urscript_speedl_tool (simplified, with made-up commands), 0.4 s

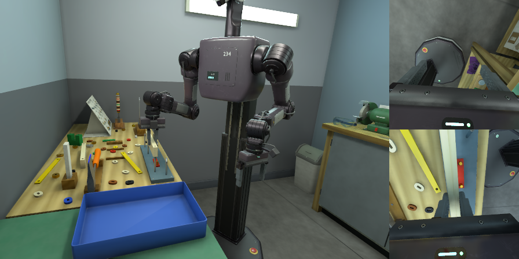R -184 334 989, 0 100 0, 94 0 33, 19. L 239 402 781, 0 100 0, -87 0 -49, 110. Base. Camera 1252, 1 26 97, 100 -5 0

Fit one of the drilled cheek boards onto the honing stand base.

right: speedl(in_tool([-0.001, -0.010, 0.022, -0.13, -0.01, -0.02]), a=5)
right: rq_move(254)
left: speedl(in_tool([0.000, 0.000, 0.000, 0.00, 0.00, 0.00]), a=5)
left: rq_move(0)
set_base([0.000, 0.000, 0.000])
